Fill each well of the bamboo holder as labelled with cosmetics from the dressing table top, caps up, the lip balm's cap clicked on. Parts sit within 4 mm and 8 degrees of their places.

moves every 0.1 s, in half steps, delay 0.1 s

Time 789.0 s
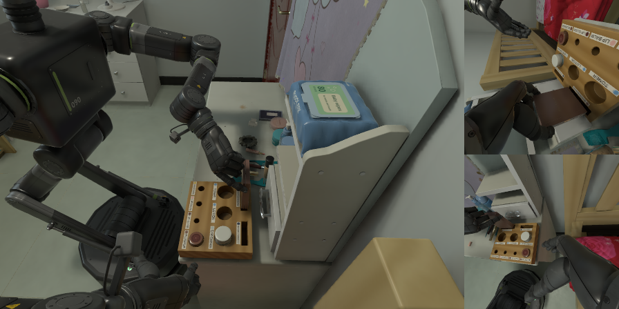C545 R470622299473562574587549490096t515488623i521606624m504606625r487607622l472604602e384571269 L509626358577564502501495600050t516493624i515401625m506455563r490457556l478458551e479589459

L498508502
L498510502
L498510500
L498510502
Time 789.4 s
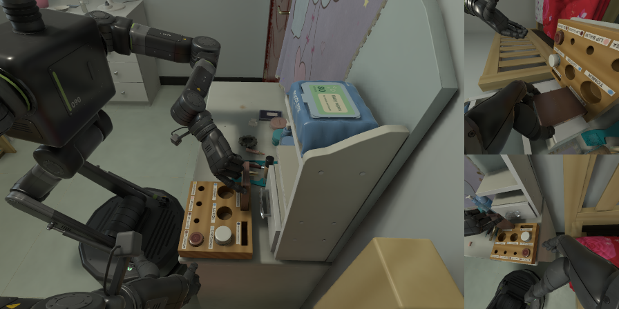C545 R470622299473562574587549490096t515488623i521606624m504606625r487607622l472604602e384571269 L509628358577563502501495600050t515493624i515401625m506455563r490457556l478458551e478591460

L498508502
L498510502
L498510502
L498510502
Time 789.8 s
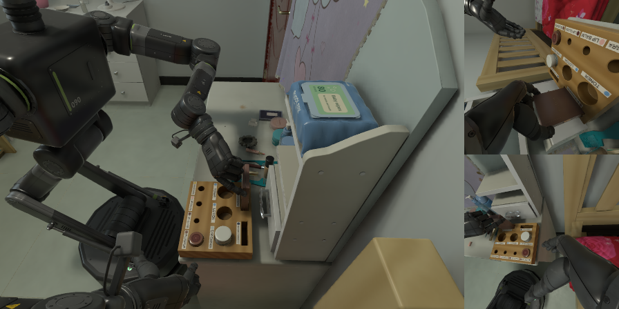C545 R470622299473562574587549490096t515488623i521606624m504606625r487607622l472604602e384571269 L509630358577563502501495600050t515493624i515401625m506455563r490457556l478458551e478592459

L498510502
L498510502
L498510502
L498508502
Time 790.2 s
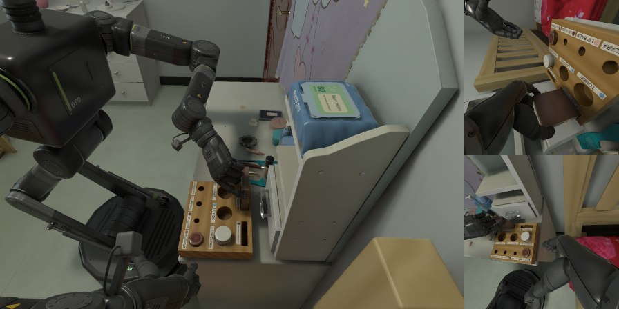C545 R470622299473562574587549490096t515488623i521606624m504606625r487607622l472604602e384571269 L509633358577563502501495600050t516493624i515401625m506455563r490457556l478458551e478594459

L498508502
L498506502
hold
hold
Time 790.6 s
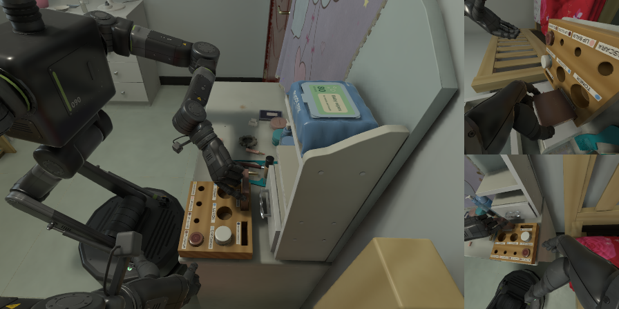C545 R470622299473562574587549490096t515488623i521606624m504606625r487607622l472604602e384571269 L509635358577563502501495600050t516493624i515401625m506455563r490457556l478458551e477595459

hold
Lt500492500i500507501
Lt501500500i500501500
Lt500501500i500499500
Lt500502500i500499500
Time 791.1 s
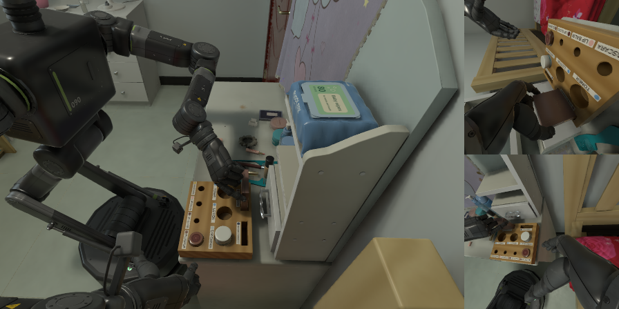C545 R470622299473562574587549490096t515488623i521606624m504606625r487607622l472604602e384571269 L509635358577563502501495600052t516495624i515400625m506455563r490457556l478458551e477596459

Lt499502500i500498500
Lt499502500i500498500
Lt499512500i500495499m500501504r500502503l501502502
Lt500512500i500497499m500501507r501503504l500501503
Lm500502507r500502506l501502506
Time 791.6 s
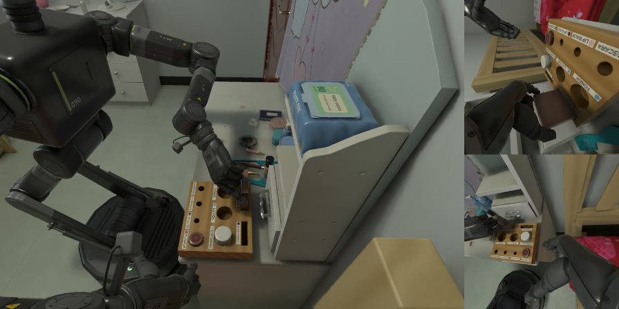C545 R470622299473562574587549490096t515488623i521606624m504606625r487607622l472604602e384571269 L509635358577563502501495600063t515503625i515396624m506456565r490458558l478459552e477596459

Li499500500m500500506l500500504
Li500501500m500500504l500500502
Li500502501r500500502l500500502
L494488502m500500502r500500502
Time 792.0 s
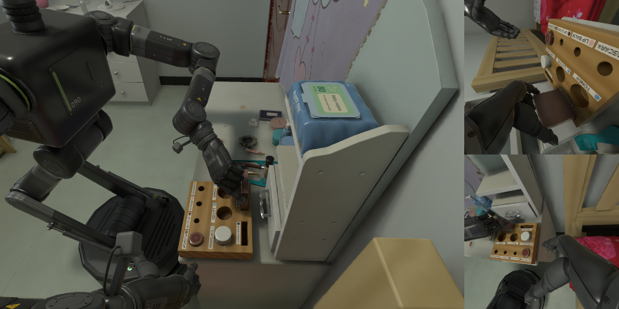C545 R470622299473562574587549490096t515488623i521606624m504606625r487607622l472604602e384571269 L509635358577563502501495600067t515508624i515397624m506457573r490460563l478460557e477596459

L488474503r500500502
L485456515498500502500r500500502l501500501
L484444537498500504500e510462533
L494444567501500508500t500495500i500506500l501501501
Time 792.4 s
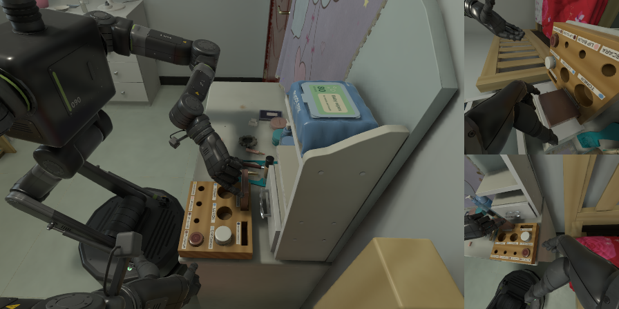C545 R470622299473562574587549490096t515488623i521606624m504606625r487607622l472604602e384571269 L506628361577564501502496600066t515508624i515398625m506457574r490460565l479460559e478592463

L508456592501502510500
L521474609499502512500t500495500i500506500
L528488616499502512500
L530498616499502512500t500498500
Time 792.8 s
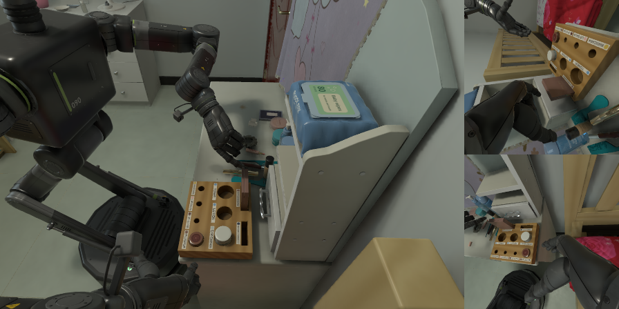C545 R470621299473562574587549490096t515488623i521606624m504606625r487607622l472604602e384571269 L509623378573569500503496600057t516503624i515405625m506457574r490460566l479461559e478586477

L532504614501502512500e463474605
L533510610501502512500e458476597
L536512612499502512500e454474589
L534518612499502514500
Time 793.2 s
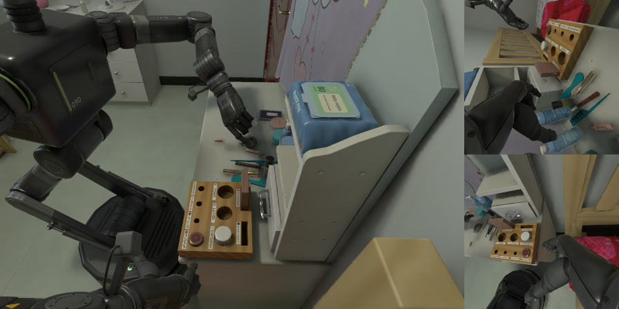C545 R470622299473562574587549490096t515488623i521606624m504606625r487607622l472604602e384571269 L515624400567574499505497600055t516501624i515405625m506457574r490460566l479461559e470582498

L536520612499502514500
L535524610499502512500
L535526608499502512500
L535528608501502512500
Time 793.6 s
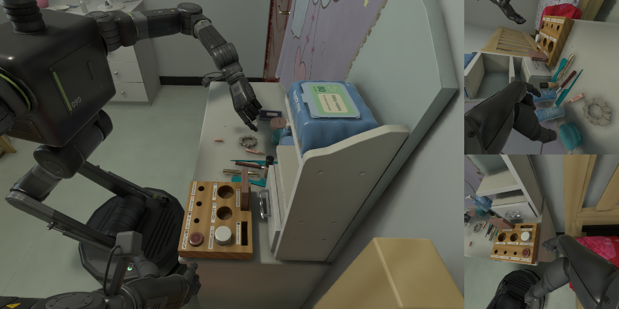C545 R470622299473562574587549490096t515488623i521606624m504606625r487607622l472604602e384571269 L522629422560580497507499600055t516501624i515405625m506457574r490460566l479461559e460579513

L535532606501502512500
L535534606501502510500
L535536606499502510500
L533538604499502510500
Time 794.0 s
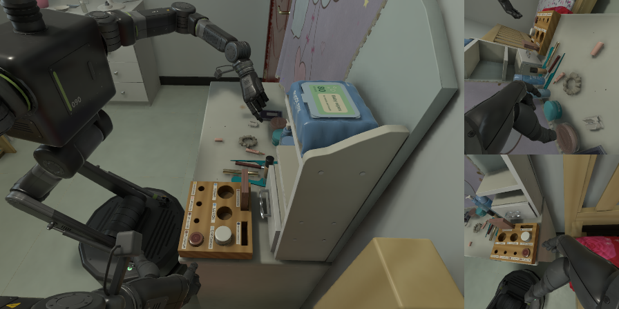C545 R470622299473562574587549490096t515488623i521606624m504606625r487607622l472604602e384571269 L529636443553584497508499600055t516501624i515405625m506457574r490460566l479461559e453580521

L533542602501502508500e487516509
L533544598500502506500e494514502
L530544590500500506500
L523542571500500504500
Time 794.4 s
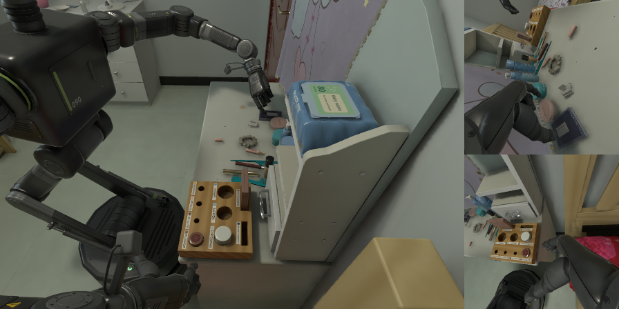C545 R470622299473562574587549490096t515488623i521606624m504606625r487607622l472604602e384571269 L535645464548587495509500600055t516501624i515406625m506457574r490460566l479461559e450583523

L515534545
L508524524
hold
L498502502
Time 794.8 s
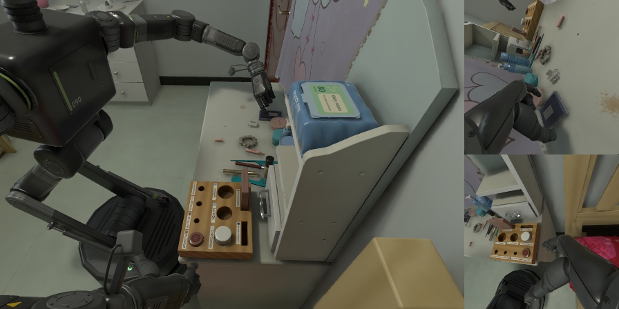C545 R470621299473562574587549490096t515488623i521606624m504606625r487607622l472604602e384571269 L538652472547588495509500600055t516501624i515406625m506457574r490460566l479461559e451587521

hold
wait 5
L498498498
hold
hold
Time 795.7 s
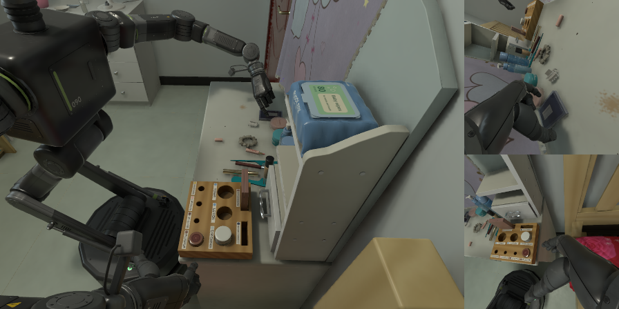C545 R470622299473562574587549490096t515488623i521606624m504606625r487607622l472604602e384571269 L538652472547588496509500600055t516501624i515406625m506457574r490460566l479461559e451587521

hold
L498508496500502502500
L497518492
L497524492500502500500
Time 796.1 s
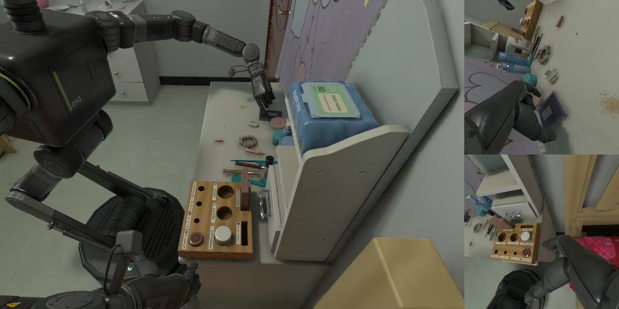C545 R470621299473562574587549490096t515488623i521606624m504606625r487607622l472604602e384571269 L538654471546589495510500599055t516501624i515406625m506457574r490460566l479461559e451588520

L500520498500502500500t500497500i500504500
L500518500t500495500i500506500
L498514500i500506500
L498508500t500495500i500506500
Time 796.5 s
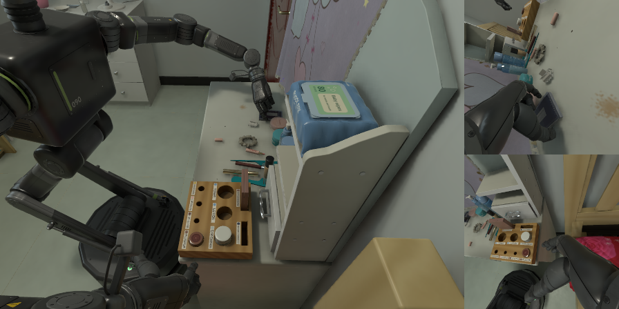C545 R470622299473562574587549490096t515488623i521606624m504606625r487607622l472604602e384571269 L538658470546589495511500599049t516498624i515410625m506457574r490460566l479461559e452590519

L498502500t500495500i500506500
Li500506500
Lt500496500i500506500
Lt499500500i500501500
Lt500496500i500503500m500500498r500500499l500500499
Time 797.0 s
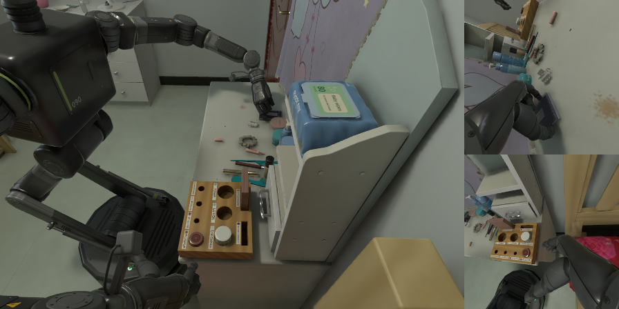C545 R470622299473562574587549490096t515488623i521606624m504606625r487607622l472604602e384571269 L538658470546589495511500599042t515493624i515417625m506457573r490460565l479461559e452591519

Lm500500497r500500498l500500498
Li500504500m500500497r500500497
Lm500500497l500499498
L492498505r500499498l500499498
L483498509
L473498514m500500499
L469498514
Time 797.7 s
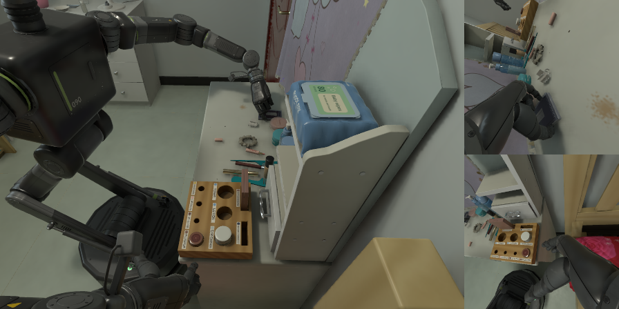C545 R471622299473562574587549490096t515488623i521606624m504606625r487607622l472604602e384571269 L537659471546589495511500599041t515493624i515417625m507456570r490459562l478460556e451591520

L469498516
L469498514
L469498514
L471496514e477484520
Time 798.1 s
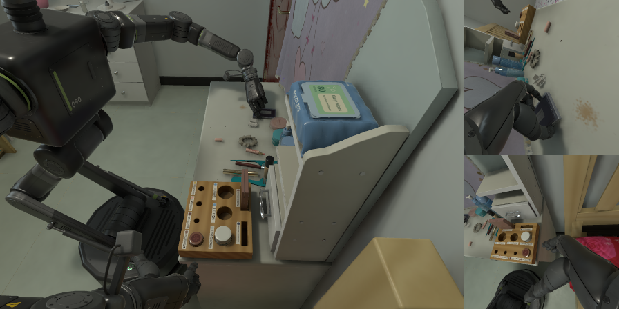C545 R470621299473562574587549490096t515488623i521606624m504606625r487607622l472604602e384571269 L531658474546589495511500599041t515493624i515417625m507456569r490459562l478460556e446589524

L479496509t500498500i500502500
Lt500501500i500501500
Li500499500
Lt500502500i500498500
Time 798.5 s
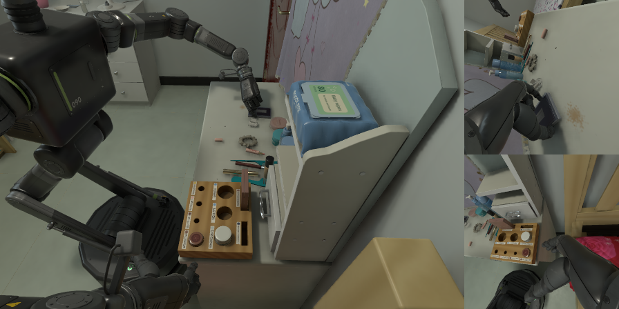C545 R470621299473562574587549490096t515488623i521606624m504606625r487607622l472604602e384571269 L527658475546589495511500599042t515493624i515417625m507456569r490459562l478460556e443587527

Lt500502500i500497500
Lt500503500i500497500
Lt500508500i500490500m500500502r500500502l500500501
Lt500506500m500500503l500500502
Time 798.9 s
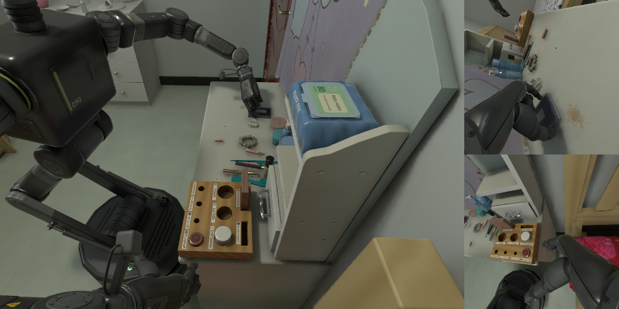C545 R470621299473562574587549490096t515488623i521606624m504606625r487607622l472604602e384571269 L527658476546589495511500599047t515496624i515413625m507456569r490459562l478460556e443587527

Lt500503500m500500504r500500502
Lr500500502l500500502
Lm500500502
hold
Lr500501501l501501501
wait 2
L514498501
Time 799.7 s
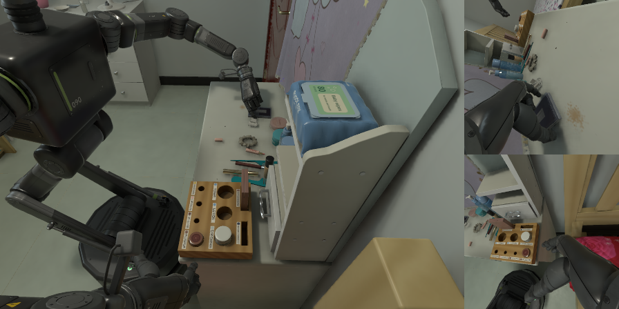C545 R470621299473562574587549490096t515488623i521606624m504606625r487607622l472604602e384571269 L527658475546589495511500599055t515501624i515405625m506457574r490460566l479461560e443587527

L530496500500500498500
L542494499
L540496499
L534498498
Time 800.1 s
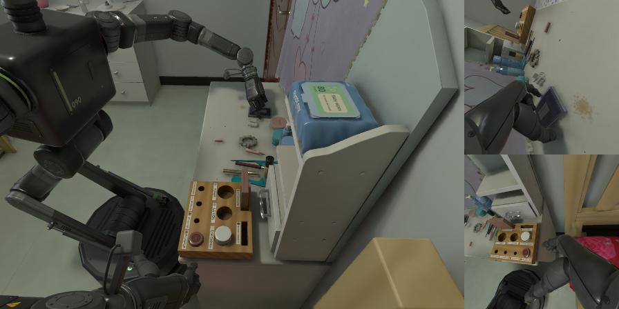C545 R470621299473562574587549490096t515488623i521606624m504606625r487607622l472604602e384571269 L533658476547588495511500599055t515501624i515405625m506457574r490460566l479461560e446589525

L528500498
L526500500
L520500501t500497500i500503500
L512500499t500495500i500505500
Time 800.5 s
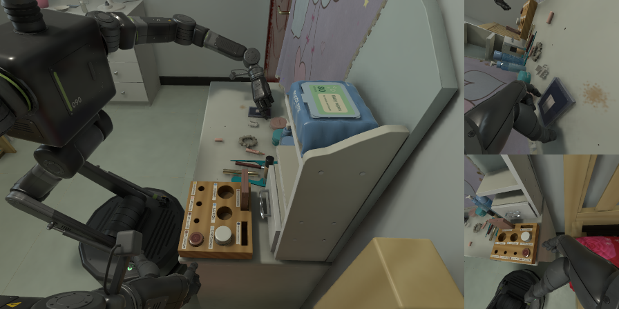C545 R470622299473562574587549490096t515488623i521606624m504606625r487607622l472604602e384571269 L539658475547588495511500599054t515500624i515406625m506457574r490460566l479461560e452591519

L504500498i500505500
Lt499495500i500505500
Lt499495500i500505500
Li500505500
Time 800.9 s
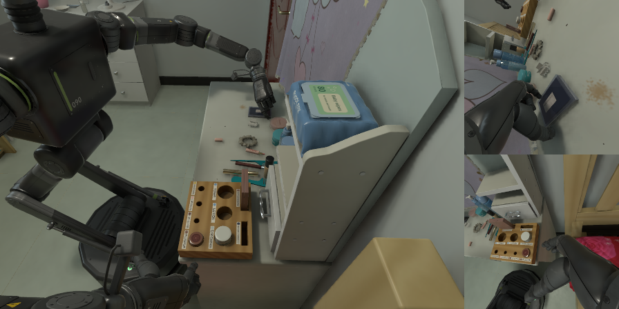C545 R470622299473562574587549490096t515488623i521606624m504606625r487607622l472604602e384571269 L540659475547588495511500599046t515495624i515412625m506457574r490460566l479461560e453591519

L498498500t500496500i500505500
Lt500496500i500505500
Lt501500500i500501500
Lt501497500i501503500m500500499r500499499l500500499
L496492500m500500497r500500498l500500498
L494480500t500496500i500504500r500500497
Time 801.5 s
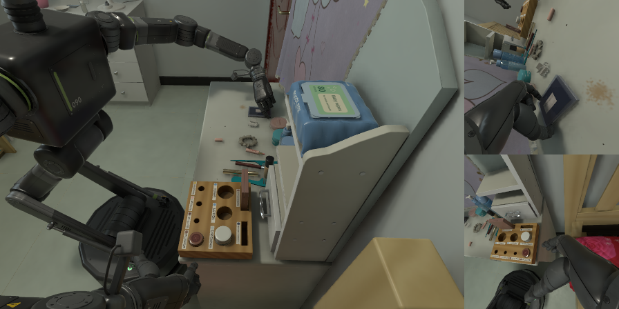C545 R470622299473562574587549490096t515488623i521606624m504606625r487607622l472604602e384571269 L540659475547588495511500599041t515492624i515416625m507457574r490460565l479461559e452591519

L492470503500500502500m500500497r500500497l500499498
L490464503500500504500l500499498
L486460501500500506500r500499498
L482458503501500508500m500500499e497474510
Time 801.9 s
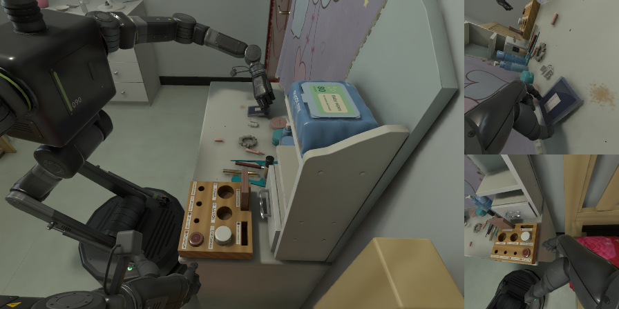C545 R470621299473562574587549490096t515488623i521606624m504606625r487607622l472604602e384571269 L539653475545589495511500599041t515492624i515416625m507457570r490460562l478460556e451588521

L478456503501500512500e495470510
L474454504501500514500
L468454504503500518500
L466450506503500522500
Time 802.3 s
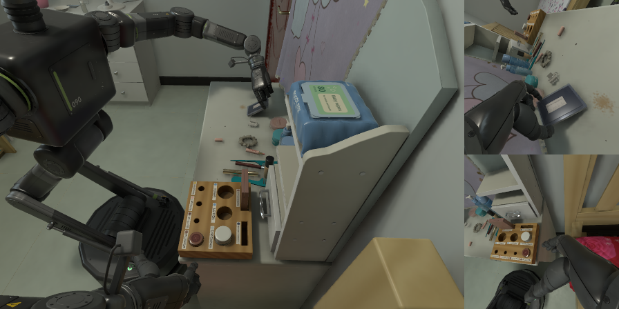C545 R470622299473562574587549490096t515488623i521606624m504606625r487607622l472604602e384571269 L535646475539592495511500599041t515492624i515416625m507456569r490459561l478460556e450584522

L468454504501500522500
L472460504501500520500
L480472501501500514500
L490486501
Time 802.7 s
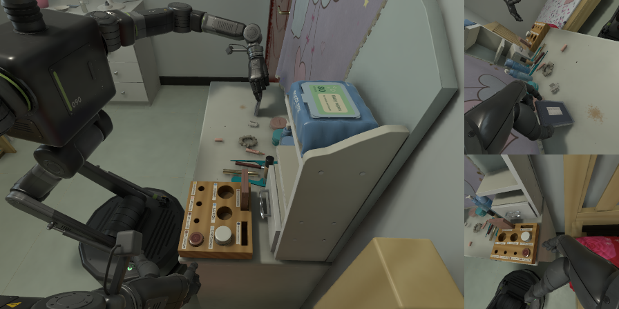C545 R470622299473562574587549490096t515488623i521606624m504606625r487607622l472604602e384571269 L528637476524597497511500599041t515492624i515416625m507457569r490459561l478460556e449580524

L496494500
hold
hold
L496482498t500492500i501508500
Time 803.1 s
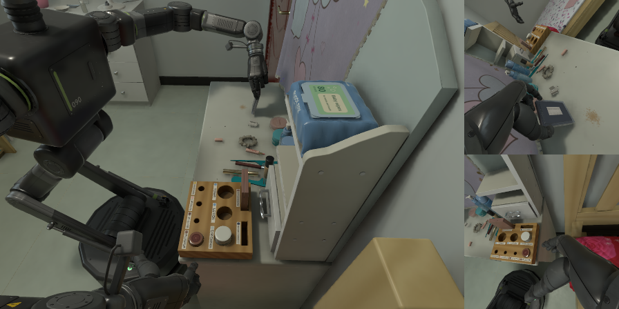C545 R470622299473562574587549490096t515488623i521606624m504606625r487607622l472604602e384571269 L527636476523597497511500599041t515492624i515416625m507457569r490459561l478460556e449580524

L491464493t500487499i502513499m500500498r500499498l500500498
L478450473t500485499i502515499m500500497r500500497
L463448454t500484499i501515499m500500497r500500497l501499498
L454450435500500498500m500500497r500499497l501499498
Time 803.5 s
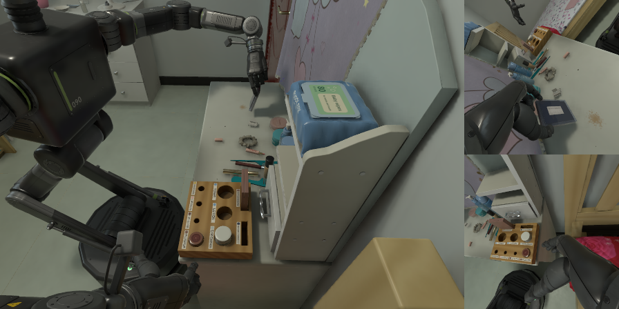C545 R471621299473562574587549490096t515488623i521606624m504606625r487607622l472604602e384571269 L525631474523597497511500599039t514491624i516417625m507456568r490458560l478460555e448578525

L451454427m500500497l501499498e487480511
L451460421500500496500t502484499i501515498m500499498l500499498
L453464421500500494500
L454466419500500494500m500499499r499499499
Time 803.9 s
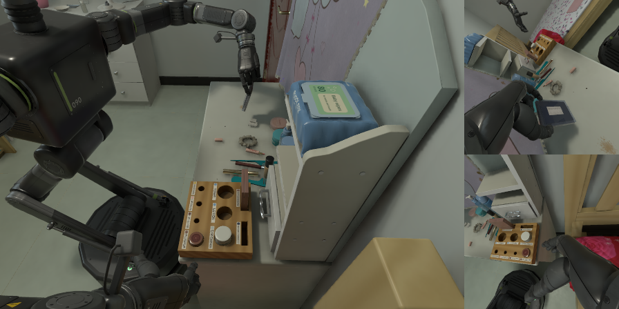C545 R470622299473562574587549490096t515488623i521606624m504606625r487607622l472604602e384571269 L516622460525597498511500599039t514491624i515417625m507456564r490458557l479459552e446575527

L454466415497498492500
L456470415497498492500
L456472413499498492500e523488482
L460474410499500492500e530484476
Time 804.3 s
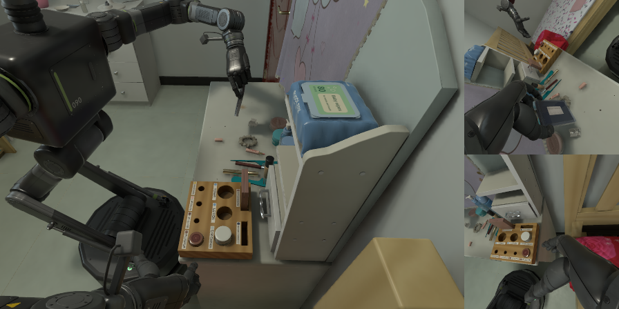C545 R470621299473562574587549490096t515488623i521606624m504606625r487607622l472604602e384571269 L508615443530595498509500600040t515491624i516418625m507455563r490457556l478458551e448573526

L462476410499498490500e534482472
L464478410497498490500e540484463
L466480410497498488500
L468480408499498488500
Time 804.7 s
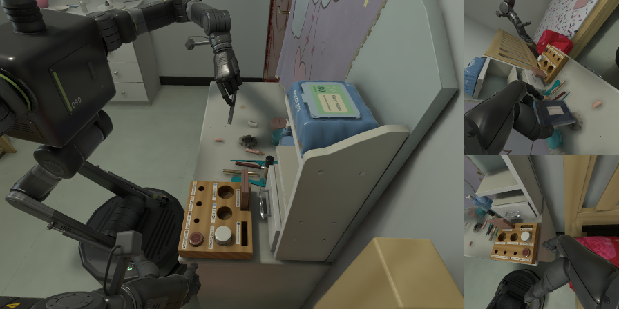C545 R470622299473562574587549490096t515488623i521606624m504606625r487607622l472604602e384571269 L501611425536593498508499600040t515491624i516418625m507455563r490457556l478458551e455570520

L470482406499498488500
L472482406499498488500
L474484408497498488500e549480425
L476488405497498488500
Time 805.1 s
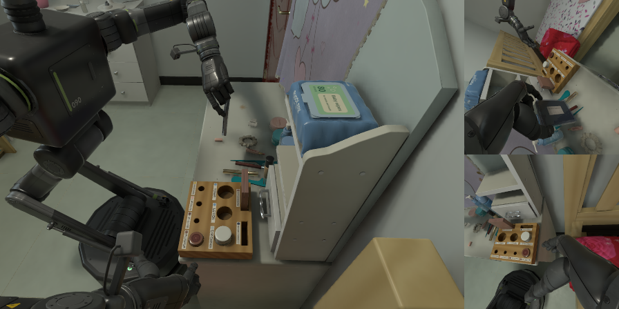C545 R470622299473562574587549490096t515488623i521606624m504606625r487607622l472604602e384571269 L495607406543590498507499600040t515491624i516418625m507455563r490457556l478458551e465567507

L478490405497498488500
L482494403499498490500
L486494405499498490500
L488498405499498488500
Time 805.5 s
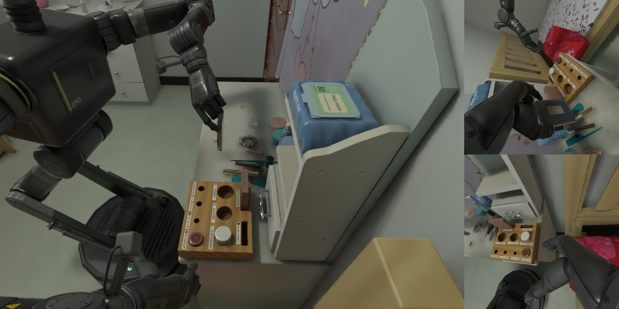C545 R470622299473562574587549490096t515488623i521606624m504606625r487607622l472604602e384571269 L492606386550587498505499600040t515491624i516418625m507455563r490457556l478458551e475564489

L492500404497498488500e521492396
L496504404497498490500e515496397
L502506404497500490500
L506514405499500490500
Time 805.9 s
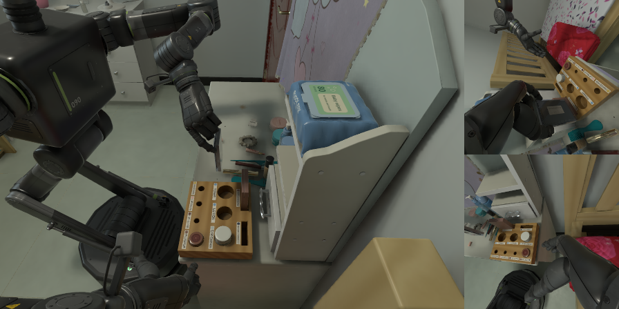C545 R470622299473562574587549490096t515488623i521606624m504606625r487607622l472604602e384571269 L491606364556583499503499600040t515491624i516418625m507455563r490457556l478458551e480564463

L512516407499500490500
L520524410499498492500
L526530414497498492500
L537538421
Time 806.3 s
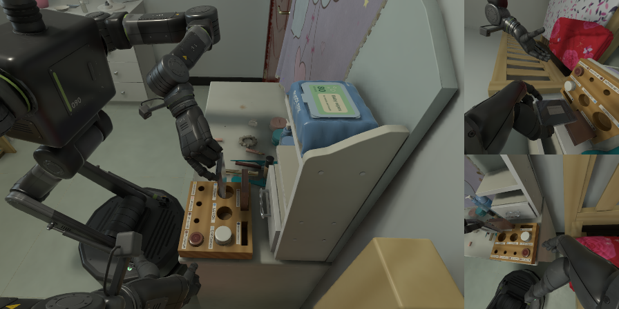C545 R470622299473562574587549490096t515488623i521606624m504606625r487607622l472604602e384571269 L493610347560580499503499600040t515491624i516418625m507455563r490457556l478458551e480566449

L543544431498500494500
L551550447e484556445
L549554461
L539550479500500498500
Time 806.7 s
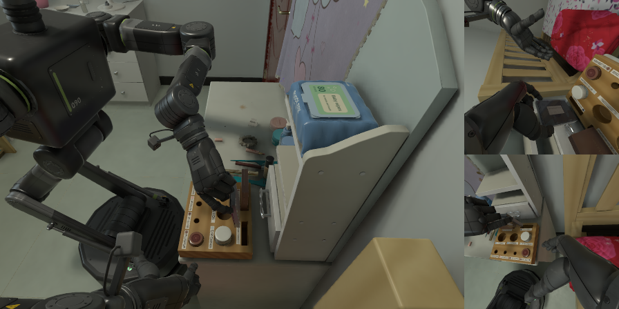C545 R470622299473562574587549490096t515488623i521606624m504606625r487607622l472604602e384571269 L502618332563578499502499600040t515491624i516418625m507455563r490457556l478458551e477574435

L526538492
L512522501
hold
hold
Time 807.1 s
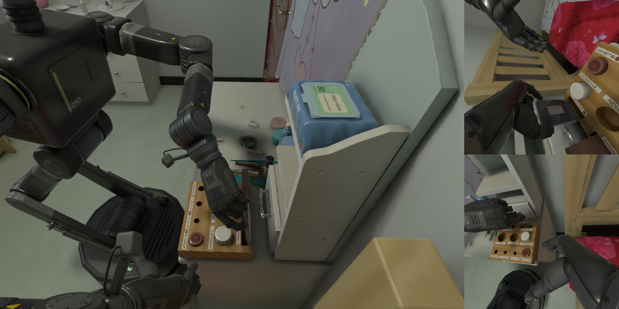C545 R470622299473562574587549490096t515488623i521606624m504606625r487607622l472604602e384571269 L508627329564577500502499600040t515491624i516418625m507455563r490457556l478458551e475580431

hold
L498498502
hold
hold
